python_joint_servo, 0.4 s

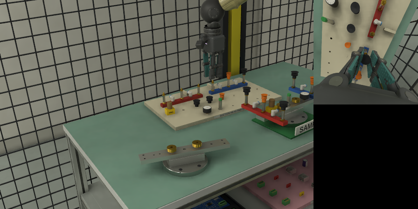R joints 118 29 37 81 -56 -59 -29, 875 -264 100, 1 0 -100, 87 -49 1, 21. Torso joints 643. Base. Camera 298 936 570, 53 -75 -41, -83 -55 -7
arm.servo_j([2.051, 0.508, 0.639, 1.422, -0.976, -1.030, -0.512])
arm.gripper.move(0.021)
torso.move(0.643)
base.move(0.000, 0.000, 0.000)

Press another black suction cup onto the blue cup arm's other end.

arm.servo_j([2.034, 0.507, 0.640, 1.411, -0.967, -1.027, -0.523])
arm.gripper.move(0.000)
